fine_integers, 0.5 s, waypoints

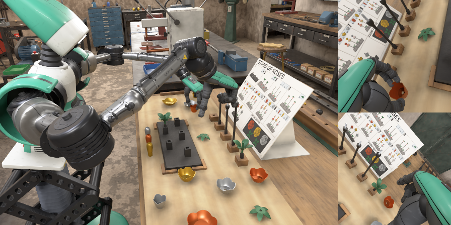R 577 -205 258, 1 1 -100, 94 35 1, 72, tips 15 -12 123, 15 106 124, 6 44 75, -10 40 66, -22 39 59. L 593 227 73, 1 0 -100, -71 70 -1, 31, tips 15 -24 124, 24 -70 125, 6 -70 125, -10 -41 60, -21 -40 54. Base. Camera 360 -895 598, 9 89 -44, 99 -12 -4
57672,-20484,25809,17922,25776,120,7194,1509,-1226,12300,1525,10562,12372,633,4375,7462,-982,3965,6649,-2166,3878,5945,59267,22681,7290,-12147,28911,-71,3080,1495,-2402,12399,2406,-7011,12550,607,-6952,12496,-958,-4103,5997,-2133,-4020,5448,0,0,0

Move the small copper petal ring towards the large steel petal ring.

57679,-20499,25829,17921,25771,118,7180,1492,-1200,12307,1555,10564,12421,630,4324,7386,-988,3970,6645,-2149,3878,5931,59234,23076,4521,-12231,28885,-36,1593,1506,-2880,12308,2306,-6611,12450,605,-6774,12454,-1058,-4203,5897,-2133,-4020,5348,-8,-4,1
